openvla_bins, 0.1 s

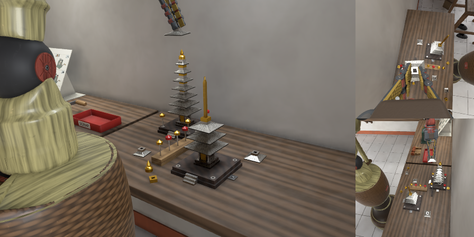R -7 -322 1111, 41 90 14, -47 34 -81, 19. Base. Camera 514, -5 -93 -35

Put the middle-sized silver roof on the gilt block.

134 138 112 129 133 128 0 128 128 128
